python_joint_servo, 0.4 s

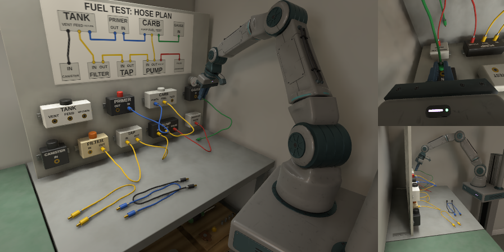R joints 42 34 19 86 -6 40 -14, 634 -294 231, 38 -8 -92, 18 98 -1, 12. Torso joints 598. Camera 2 610 509, 57 -73 -37, -78 -63 4
arm.servo_j([0.741, 0.585, 0.334, 1.499, -0.105, 0.700, -0.243])
arm.gripper.move(0.012)
torso.move(0.598)

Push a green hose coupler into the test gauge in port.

arm.servo_j([0.796, 0.515, 0.361, 1.609, -0.072, 0.669, -0.287])
arm.gripper.move(0.000)
